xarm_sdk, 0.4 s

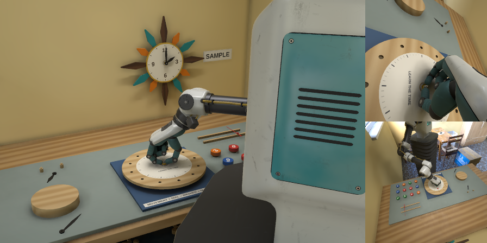R 424 -477 40, -1 0 -100, 93 37 -1, 1, tips 17 34 106, 18 57 108, 6 44 65, -10 42 58, -22 41 53. Base. Camera -18 464 590, 35 -86 -37, -93 -37 0
arm.set_servo_cartesian([424.4, -476.7, 40.3, -179.4, 0.0, 111.8])
arm.set_gripper_position(8)
arm.move_thumb(17.3, 34.4, 106.4)
arm.move_index(18.5, 56.7, 108.3)
arm.move_middle(6.3, 44.0, 65.2)
arm.move_ring(-9.7, 41.7, 58.2)
arm.move_little(-21.7, 41.3, 52.9)
base.move(0.0, 0.0, 0.0)

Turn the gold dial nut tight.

arm.set_servo_cartesian([421.9, -476.5, 39.7, -179.6, 0.5, 74.8])
arm.set_gripper_position(0)
arm.move_thumb(18.3, 42.4, 102.4)
arm.move_index(19.8, 48.6, 104.0)
arm.move_middle(6.3, 45.0, 63.2)
arm.move_ring(-10.7, 42.7, 56.2)
arm.move_little(-21.7, 41.3, 50.9)
base.move(-0.3, 0.1, 0.0)
